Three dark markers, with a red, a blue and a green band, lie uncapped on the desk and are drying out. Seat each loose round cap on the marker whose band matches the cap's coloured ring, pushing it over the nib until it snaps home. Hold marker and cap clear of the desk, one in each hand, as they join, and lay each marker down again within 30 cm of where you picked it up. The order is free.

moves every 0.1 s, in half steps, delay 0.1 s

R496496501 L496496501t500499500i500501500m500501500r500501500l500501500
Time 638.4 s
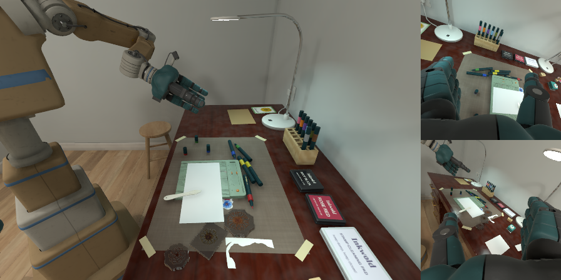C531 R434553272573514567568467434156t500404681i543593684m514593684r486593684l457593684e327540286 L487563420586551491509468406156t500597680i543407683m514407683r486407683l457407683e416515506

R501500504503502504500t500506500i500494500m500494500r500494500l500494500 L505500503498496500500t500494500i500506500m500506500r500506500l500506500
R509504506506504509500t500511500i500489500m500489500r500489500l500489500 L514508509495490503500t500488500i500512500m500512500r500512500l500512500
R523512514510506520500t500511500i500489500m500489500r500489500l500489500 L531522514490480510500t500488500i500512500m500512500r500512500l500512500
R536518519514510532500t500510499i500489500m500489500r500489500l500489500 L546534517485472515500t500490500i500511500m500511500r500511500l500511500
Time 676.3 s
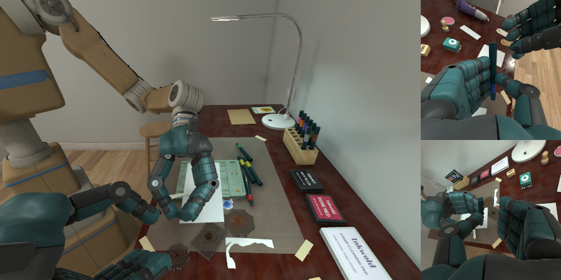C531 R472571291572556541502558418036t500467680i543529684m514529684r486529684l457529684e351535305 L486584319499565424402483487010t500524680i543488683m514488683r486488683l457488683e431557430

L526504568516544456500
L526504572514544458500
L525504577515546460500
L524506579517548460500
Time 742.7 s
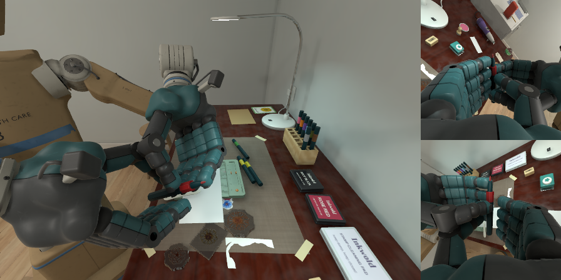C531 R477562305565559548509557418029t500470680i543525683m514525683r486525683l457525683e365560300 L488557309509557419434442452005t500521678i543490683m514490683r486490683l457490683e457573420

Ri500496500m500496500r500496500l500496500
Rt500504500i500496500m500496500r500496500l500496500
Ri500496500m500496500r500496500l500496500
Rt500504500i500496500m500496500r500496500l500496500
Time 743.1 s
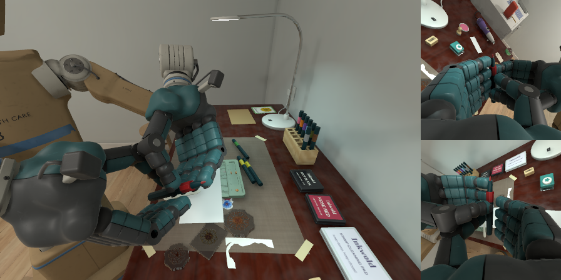C531 R477562305565559548509557418021t500474680i543520683m514520683r486520683l457520683e365560300 L488557309509557419434442452005t500521678i543490683m514490683r486490683l457490683e457574420

Ri500496500m500496500r500496500l500496500
Rt500504500i500496500m500496500r500496500l500496500
Rt500499500i500496500m500496500r500496500l500496500
Ri500501500m500501500r500499500l500495500
Rt500503499i500499499m500499499l500499499
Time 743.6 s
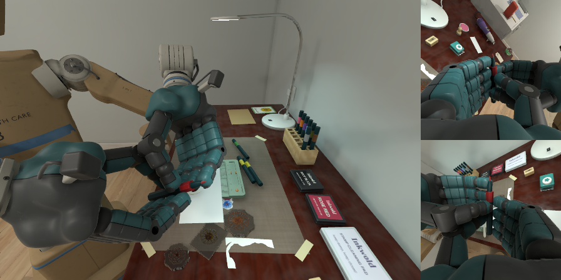C531 R477562305565559548509557418013t500476680i543515684m514515684r486515684l457515684e365560300 L488557309509557419434442452005t500521678i543490683m514490683r486490683l457490683e457574420

Rt500513496i500496498m500496498r500496498l500496498
Rt500521492i500492497m500492497r500492497l500492497
Rt500522491i500491497m500491497r500491497l500491497
Rl500490496
hold
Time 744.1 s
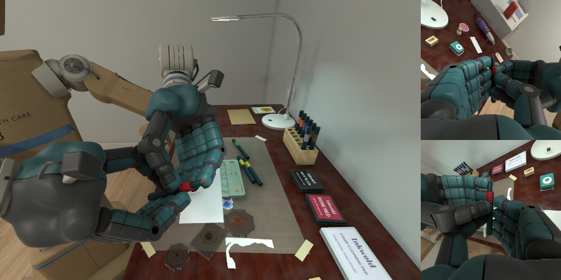C531 R478562305565559548509557418010t500479679i543514683m514514683r486514683l457514683e365560300 L488557309509557419434442452005t500521678i543490683m514490683r486490683l457490683e457574420

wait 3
R496498501
hold
hold
Lt500488496i500506498m500507497r500507497l500507497
R496496501 Lt500496499i500502499m500502499r500502499l500502499
Lt500501500i500499500m500499500r500499500l500499500
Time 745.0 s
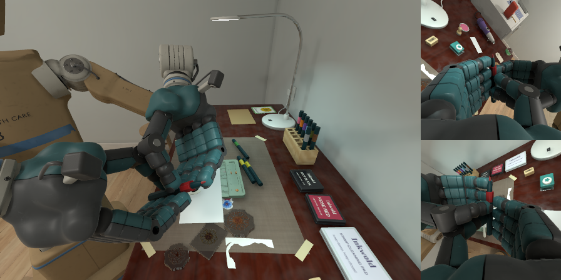C531 R478563305565559548509557418010t500479679i543514683m514514683r486514683l457514683e365560300 L488557309509557419434442452006t500522679i543490683m514490683r486490683l457490683e457574420

Lt500501500i500498500m500498500r500498500l500498500
Lt500502500i500498500m500498500r500498500l500498500
Lt500502500i500498500m500498500r500498500l500498500
Lt500506500i500493500m500492500r500493500l500493500
Lt500514500i500484500m500483500r500484500l500484500
Lt500513501i500484500r500484500l500484500
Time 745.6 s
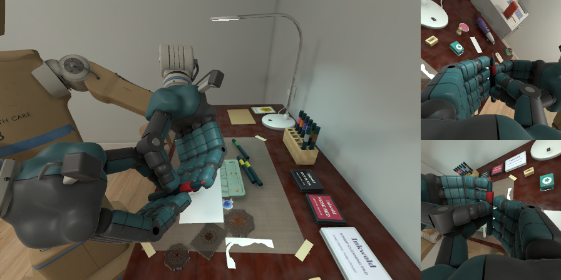C531 R478563305565559548509557418010t500479679i543514683m514514683r486514683l457514683e365560300 L488557309509557419434442452013t500525679i543486683m514486683r486486683l457486683e457573420

Lt500510501m500489500
Lt500506501
hold
hold
